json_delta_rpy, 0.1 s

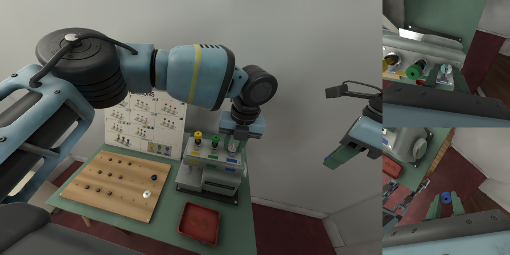R 449 -267 252, 1 0 -100, 75 -66 0, 25. L 498 -52 181, 0 0 -100, 0 -100 0, 34. Base. Head 13 41. Camera 204 19 504, 73 17 -66, 23 -97 0

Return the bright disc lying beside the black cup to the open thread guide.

{"right": {"grip": 0.17}, "left": {"position": {"x": -0.1, "y": 0.1, "z": 4.8}, "grip": 0.36}}
